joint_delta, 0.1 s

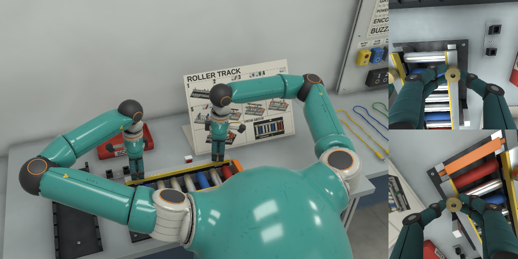R joints 118 45 -69 112 102 -94 -64, 398 -14 112, 0 0 -100, -92 38 0, 21, tips 0 -20 145, 12 18 146, -12 18 146. L joints 99 90 -58 128 -74 94 58, 395 263 113, 1 1 -100, 100 -9 1, 21, tips 0 20 145, 12 -18 146, -12 -18 146. Torso joints 405. Base. Camera -526 367 1003, 75 -24 -62, -30 -95 0

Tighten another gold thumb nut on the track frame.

R512501487497508510778485t500511496i500491497m500492497 L481495525500500512234485t500489496i500507498m500508498 B500500500
